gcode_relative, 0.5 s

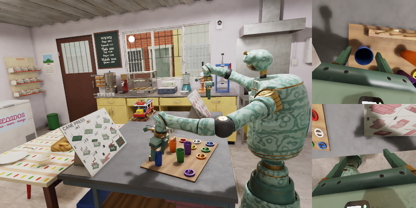R 431 -174 1130, -1 0 -100, 26 -97 0, 110. L 599 458 926, 21 -7 -98, -26 -97 1, 72. Base. Camera 200 1304 1413, 41 -89 -21, -91 -40 -7

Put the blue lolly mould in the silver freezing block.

T2 G91 G1 X0.2 Y-0.3 Z13.5 A0.1 B-0.2 C0.0 S43.9
